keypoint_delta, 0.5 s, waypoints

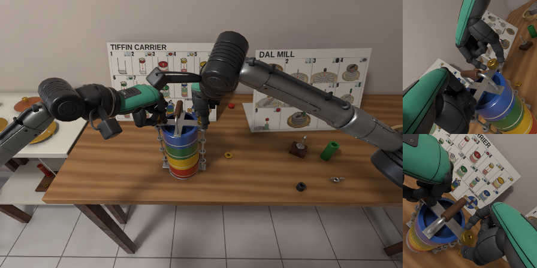R 0 321 366, 0 100 0, -20 0 98, 16, tips 11 25 125, 20 69 125, 7 44 70, -10 41 62, -22 41 56. L -101 330 370, 25 93 26, -66 36 -66, 0, tips 21 -44 80, 17 -51 125, 7 -43 75, -10 -40 66, -22 -39 59. Base. Head 0 42. Camera 543, 0 72 70, 100 0 0

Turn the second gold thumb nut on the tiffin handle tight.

R500501502497500515503500483t496518499i505482497m500500499r500500500l501500499 L501510502497502497497503497t500500500i500498500m500500500r500500500l500500500 B500500500
